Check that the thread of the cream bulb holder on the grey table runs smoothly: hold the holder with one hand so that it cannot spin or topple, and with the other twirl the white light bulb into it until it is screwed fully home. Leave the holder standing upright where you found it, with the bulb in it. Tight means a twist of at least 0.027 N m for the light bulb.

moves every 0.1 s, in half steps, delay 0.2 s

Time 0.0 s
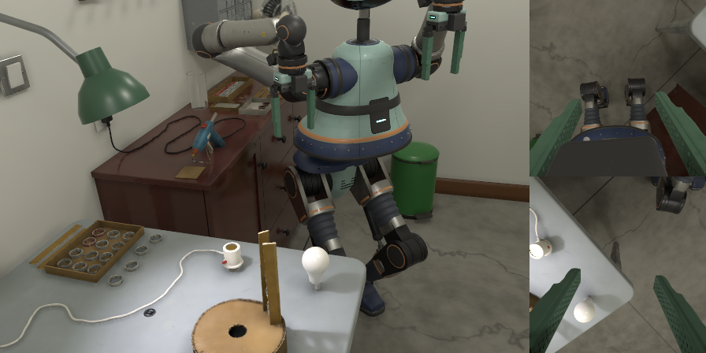C527 R513608523500600500589500545080e460560569 L600581532500600500411500455080e622541596

hold
R499504496499496504500
R498508489500488508500
R495518476501476516500
R492526461501462525500
R490536449499448533500
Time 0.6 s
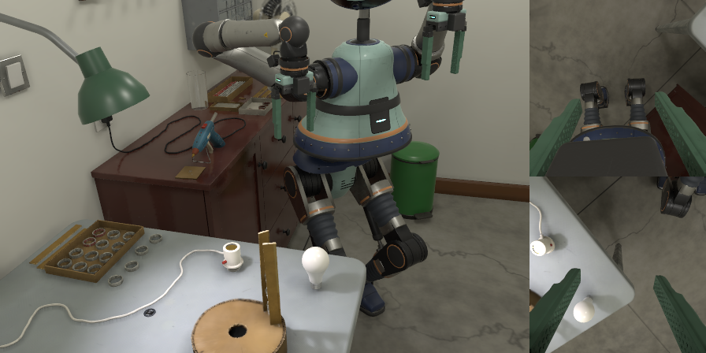C527 R513609521496600500586504551080e461559568 L600581532500600500411500455080e622541596

R489544436498434538500
R490548430498424540500
R491550429498418540500
R492550429494416538500
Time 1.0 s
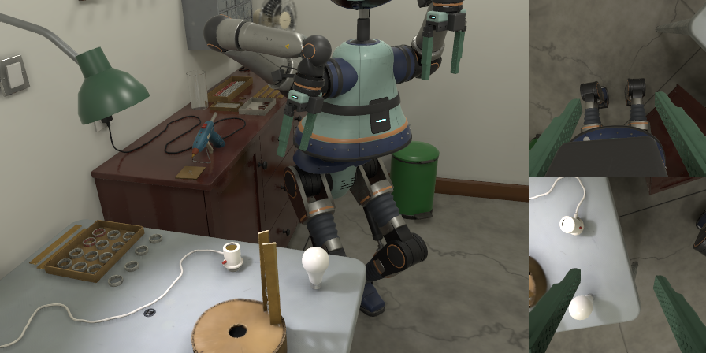C527 R511618510472596493555522581080e470554558 L600581532500600500411500455080e622541596

R492550429493416533500
R496548434492418529500
R497548436490416529500
R499548438488412526500
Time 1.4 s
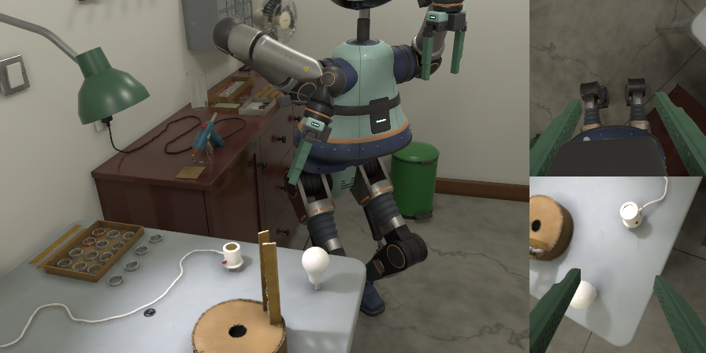C527 R510629494460586468491531595080e476554550 L600581532500600500411500455080e622541596

R499548445487412524500
R502548451483414521500e444550525
R505548458480414518500e444548535
R507544467476418517500e449540540
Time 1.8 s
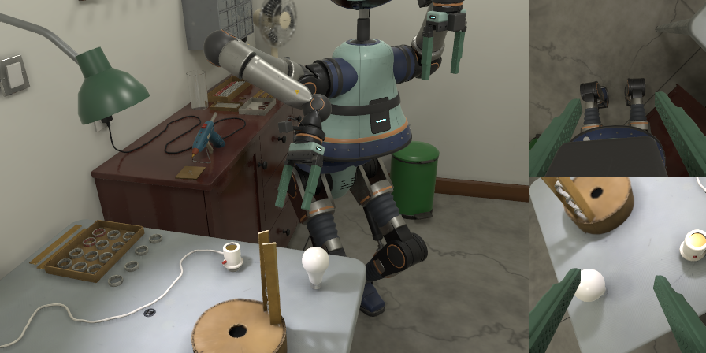C527 R510639482475575439432531566080e470561550 L600581532500600500411500455080e622541596

R507538477472422517500
R506534489470432514500
R504528499473446513500
R505522503473456511500
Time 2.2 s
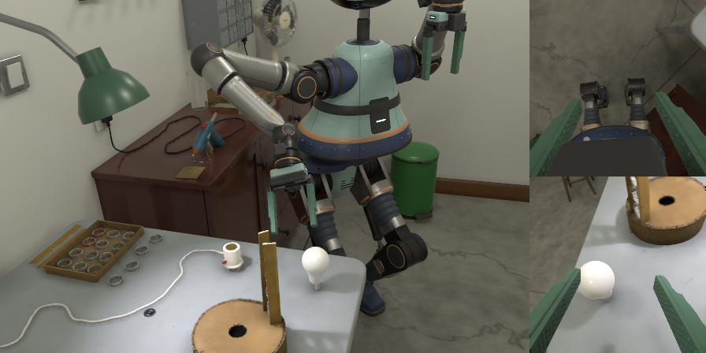C527 R511648475509560421405528510080e460569557 L600581532500600500411500455080e622541596

R505520505473460511500
R502518509473462511500e476546526
R501516515471464512500
R503514517469468512500
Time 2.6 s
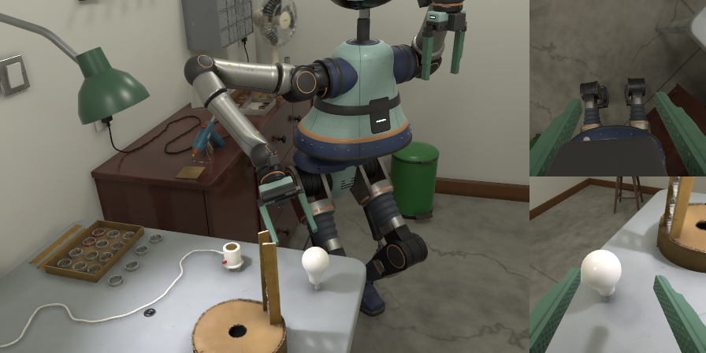C527 R512653476532545417405519474080e454578563 L600581532500600500411500455080e622541596

R504514519471472510500
R503508517474478509500
R501504513483486505500
hold
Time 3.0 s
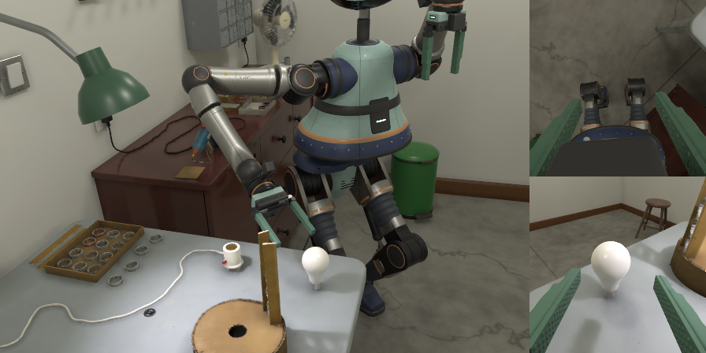C527 R512655479547530417413504451080e451585566 L600581532500600500411500455080e622541596

hold
hold
R508504491
R514508481
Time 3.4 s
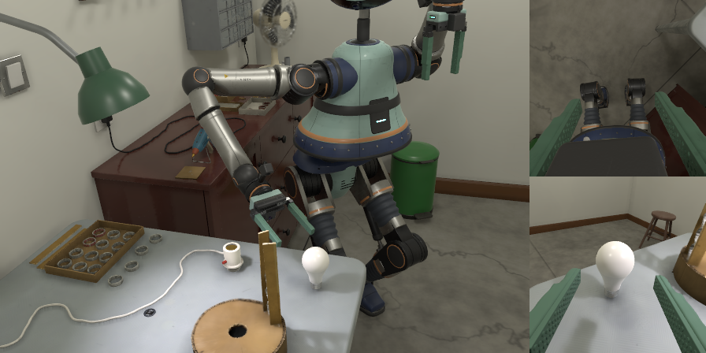C527 R512656480551526418415500448080e451586565 L600581532500600500411500455080e622541596

R524514464
R532518454500500502496
R535520450
R530516453
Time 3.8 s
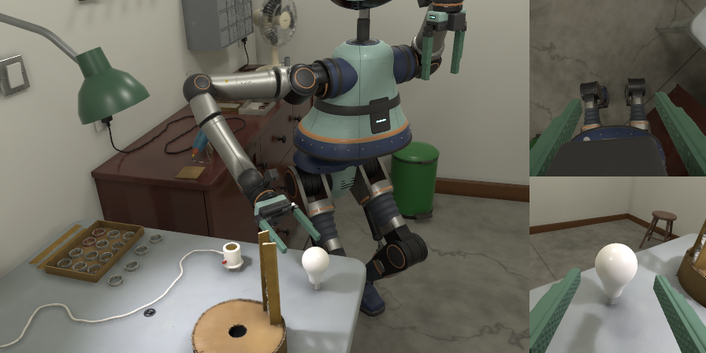C527 R516658475551526418415500448080e452590562 L600581532500600500411500455080e622541596

R528514455
R527514457
R522512464
R514508474
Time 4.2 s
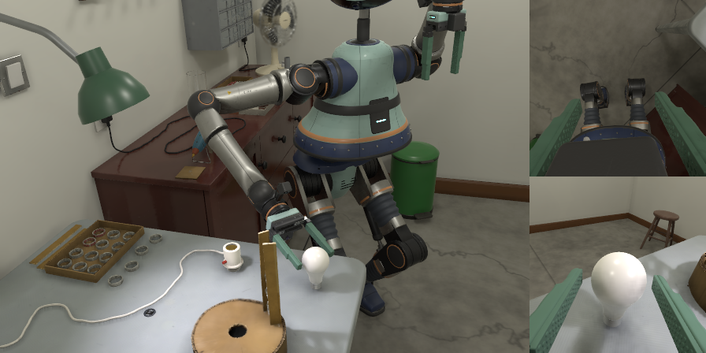C527 R523661465551526418415500447076e454599555 L600581532500600500411500455080e622541596

R507504487
R503502496
hold
R500500500500500500478
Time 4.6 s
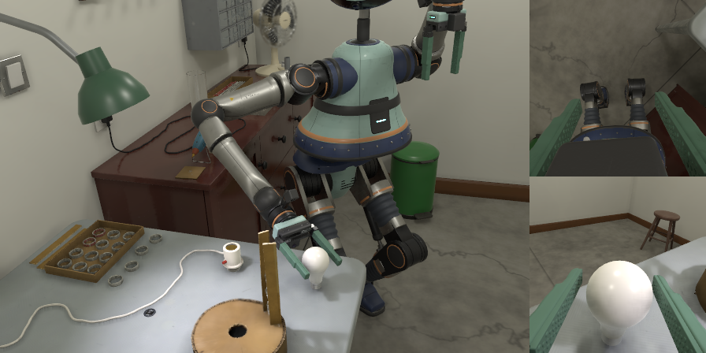C527 R526663460551526418415500447076e457605552 L600581532500600500411500455080e622541596

hold
hold
hold
hold
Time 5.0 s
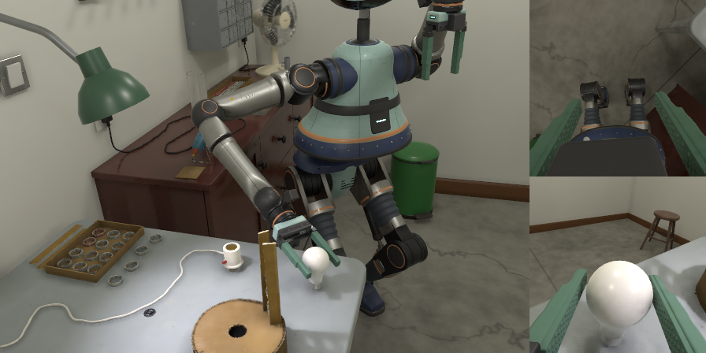C527 R526663460551526418415500447062e457605552 L600581532500600500411500455080e622541596

hold
R500500500500500500495
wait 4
R496486501
R491468502498502500500
R482444506
R471426512500502500500
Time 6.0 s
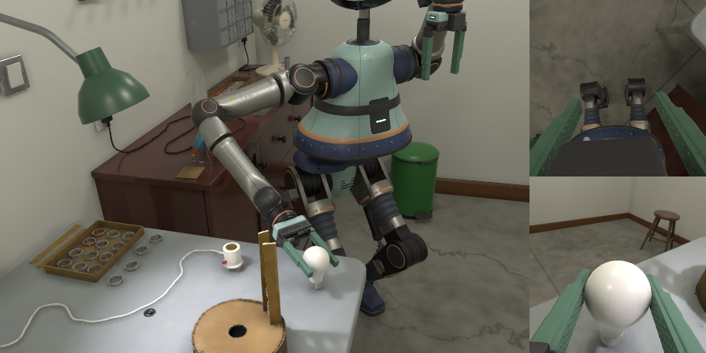C527 R525662460551526418415500447057e456604552 L600581532500600500411500455080e622541596

R446424523500504500500
R421434536500506498500
R401458545500508498500e480434576
R392480549500510500500e487446571
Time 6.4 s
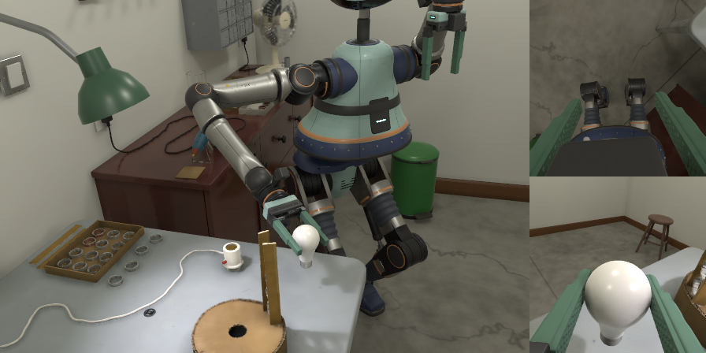C527 R518648463549526417414499449057e452593560 L600581532500600500411500455080e622541596

R390494548498510500500e496450556
R392498549500510500500e503452546
R403500543500508500500e505462536
R423500535500506500500
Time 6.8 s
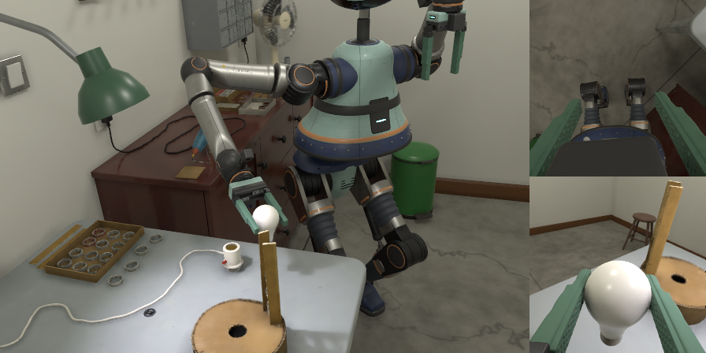C527 R496642473542526413410500456057e450580574 L600581532500600500411500455080e622541596

R448508524500504500500
R467510513
R485508505
R496504501
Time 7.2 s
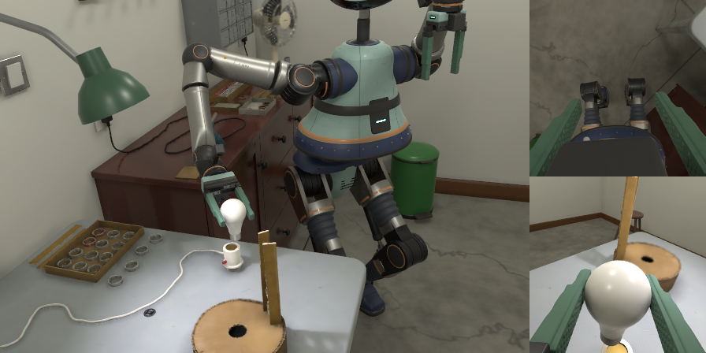C527 R478643481538525411408500460057e451573580 L600581532500600500411500455080e622542596

hold
hold
R500502498
R501504496
R501506496
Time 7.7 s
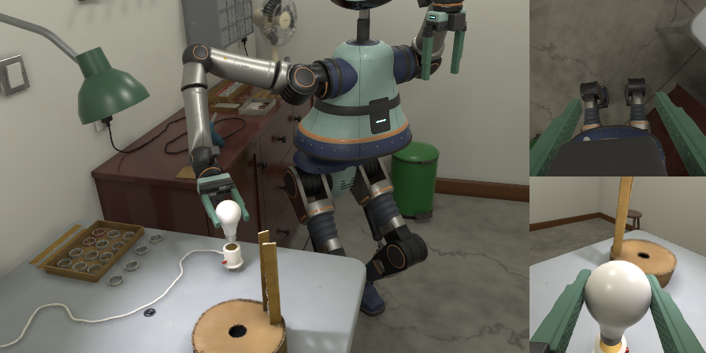C527 R476644481538525411408500461057e451573580 L600581532500600500411500455080e622541596

R500508498
R500510500
R500510500
R500508500
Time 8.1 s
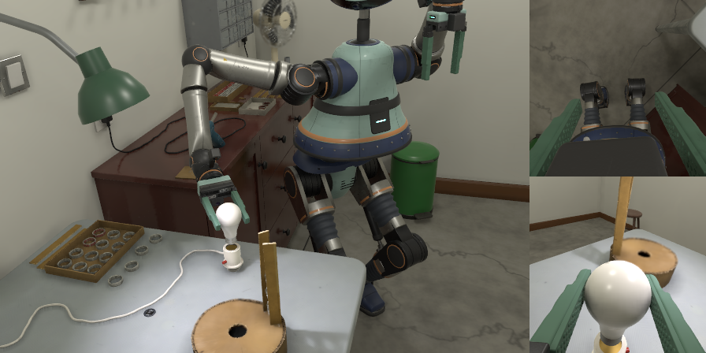C527 R476646481538525411408500461057e450574579 L600581532500600500411500455080e622541596

R500508500
R500508500
R500508500
R500508500
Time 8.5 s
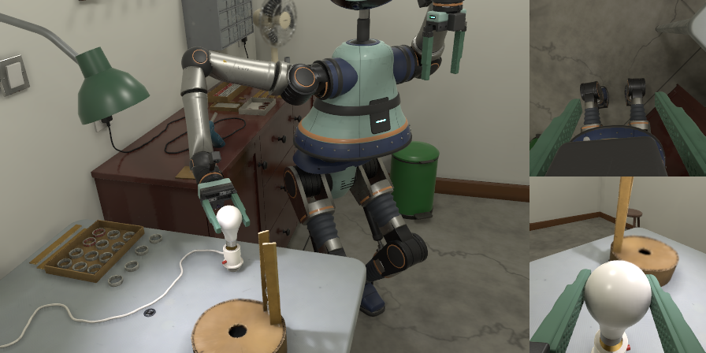C527 R477647481538525411408500461057e450576578 L600581532500600500411500455080e622541596

R500508500
R500508500
R500508500
R500508500
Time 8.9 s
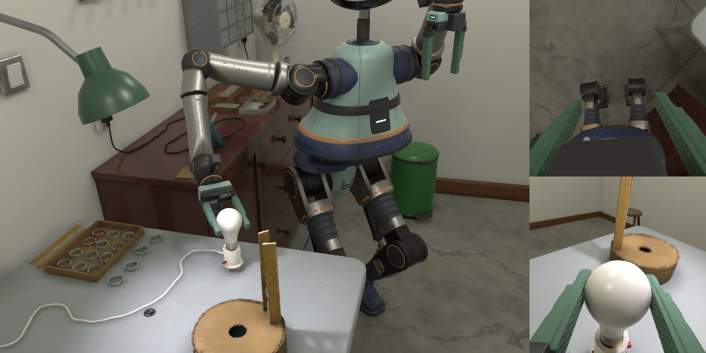C527 R476649481538525411408500461057e450577577 L600581532500600500411500455080e622541596

R500508500
R500506500
R500504500
R500506500
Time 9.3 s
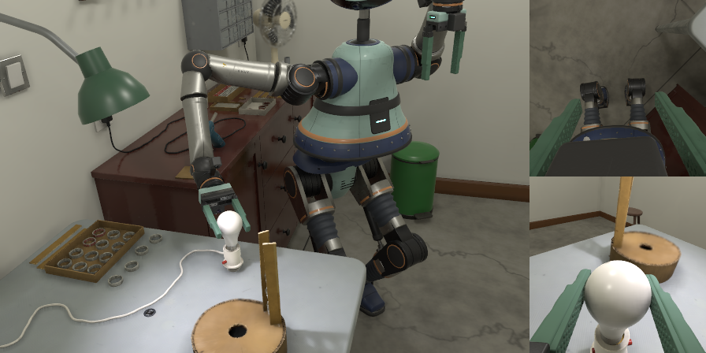C527 R476651481538525411408500461057e450578576 L600581532500600500411500455080e622541596

R500506500
R500506500
R500508502
R500500500
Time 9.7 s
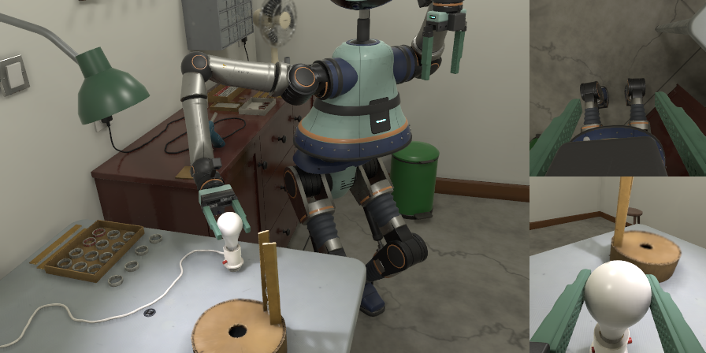C527 R477651480538525411408500461057e450578575 L600581532500600500411500455080e622541596

hold
hold
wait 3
R500500502500500500514
hold
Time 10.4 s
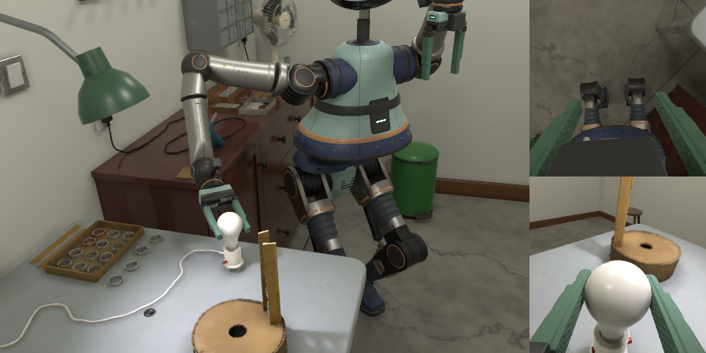C527 R477652480538525411408500461057e450578575 L600581532500600500411500455080e622541596

hold
hold
R500504500
R500514500502500500500
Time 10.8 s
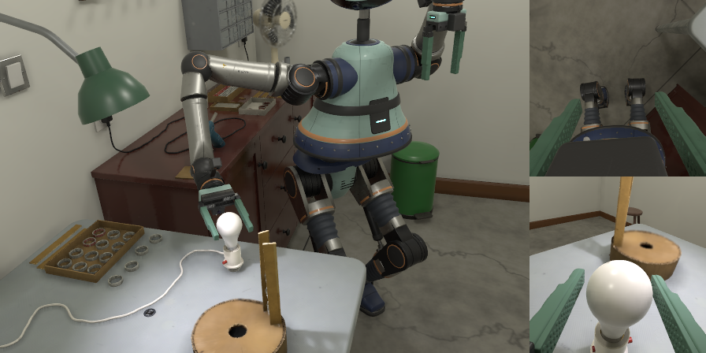C527 R476652481538525411408500461071e450578575 L600581532500600500411500455080e622541596

R500528500
R500544500
R500556500
R500560500
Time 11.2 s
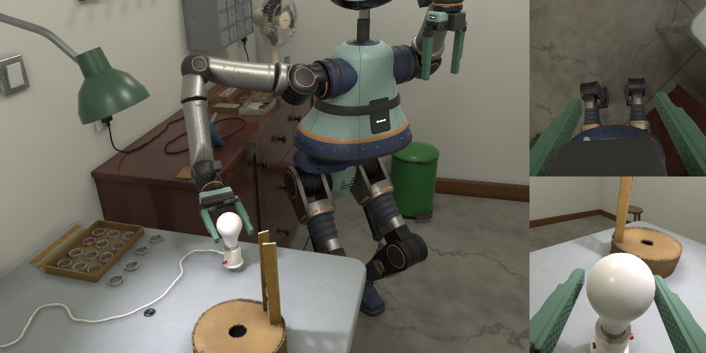C527 R476655481538526411408500461071e450580574 L600581532500600500411500455080e622541596

R500550500500500500486
R500538500
R500522500
hold
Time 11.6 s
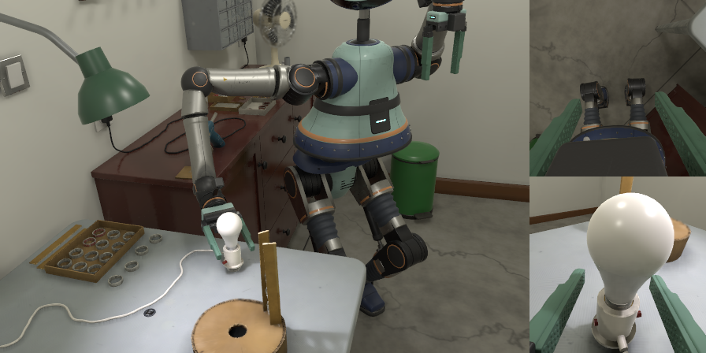C527 R476666481538526411408500461066e450587567 L600581532500600500411500455080e622541596

hold
hold
R500500500500500500460
R500500500500500500460
R500500500500500500460
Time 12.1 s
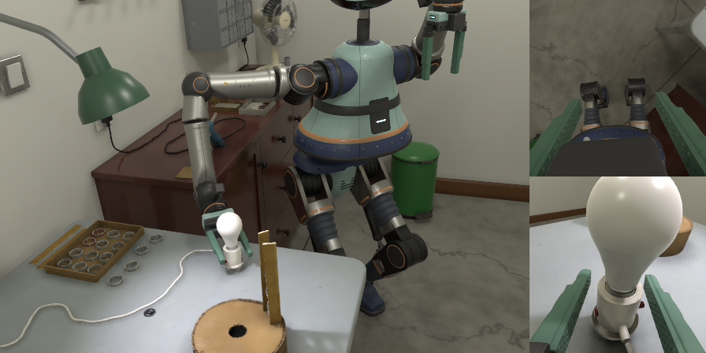C527 R476669481538526411408500461057e450589566 L600581532500600500411500455080e622541596

R500500500500500500460
R500500500500500500490
R500500500500500500490
R500500500500500500490
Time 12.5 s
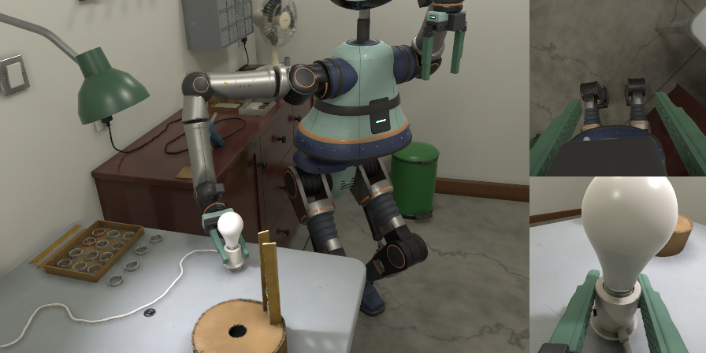C527 R476669481538526411408500461039e450589566 L600581532500600500411500455080e622541596

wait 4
R502488500 L495504497500488502500
R506476499500502502500 L489508494499474504500e509506494
R520464500496502507500 L480514490498452508500e517508489
R538460502491504512500 L472520486498432512500e516508491
R561472503488504520500 L463528482499414514500e509508494
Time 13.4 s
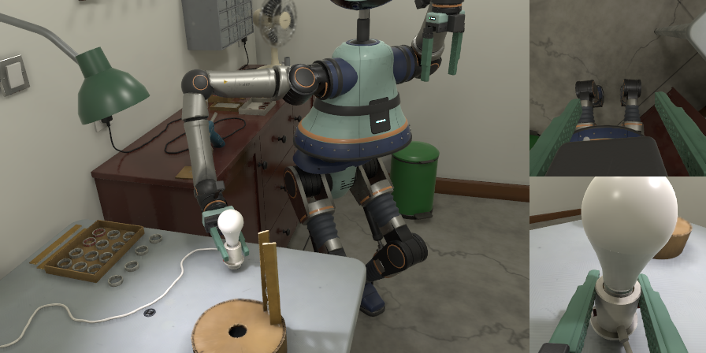C527 R477667481537526411408500461039e450588567 L598582531499600500415499447080e623542596

R579486504484506525500 L458532477500400518500e508508491
R587494506482506529500 L456534476504394521500e506506493
R585494506482506529500 L460534477508394522500e508506493
R587494504484506529500 L460534477509394524500e505504495
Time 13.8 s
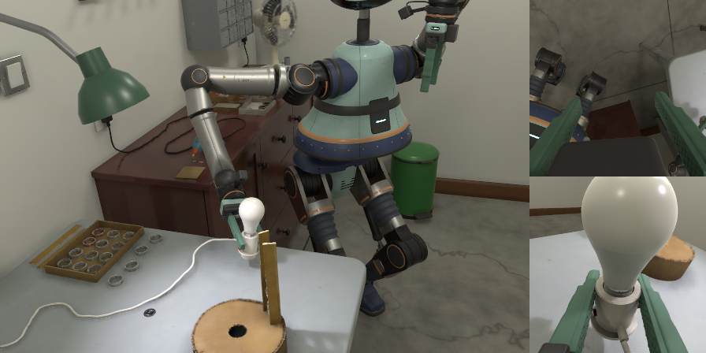C527 R489661482531523408408484465039e450587569 L591587527490599495462492408080e625544594

R587494504484506529500 L460536477513396525500e509508494
R587494506481506531500 L462536478515396526500e510508492
R585494506484508529500 L464536478519398528500e509508494
R589494506484508529500 L466536478520396531500e507506495
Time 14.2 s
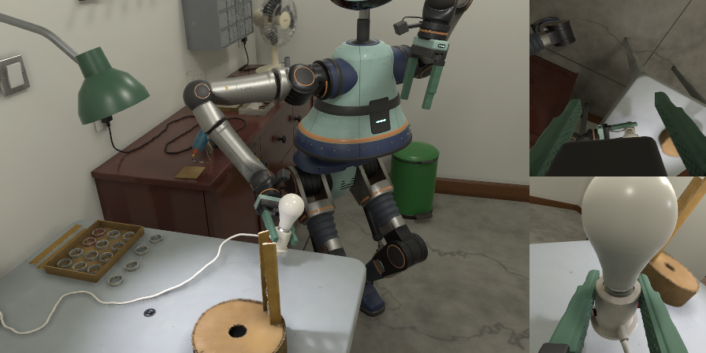C527 R508659483522517404412461473039e452596561 L582595522479597490539499408080e626546592

R586492508484506529500 L468538479524398532500e508510491
R580492507484506527500 L468538479528400532500e511514488
R569492504487506522500 L470538479530402533500e506512489
R552496505490504516500 L470540479533402536500e509514488
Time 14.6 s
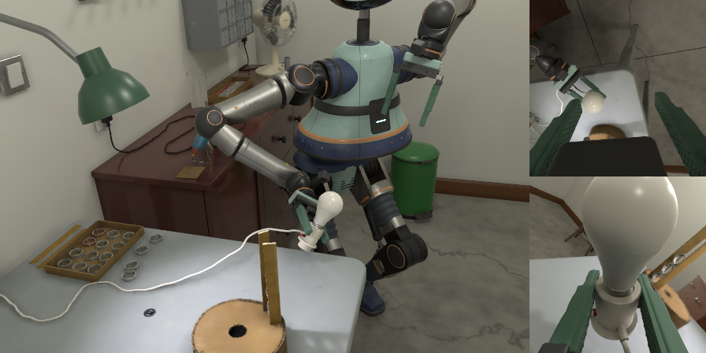C527 R526658485514509401422440483039e460611548 L574603518468593484589524462080e627547590

R532498503494502511500 L472540480535404536500e507516487
R516498501 L472540480539404539500e509518486
L475540481539410539500e509520486
L477542481543410540500e507522485
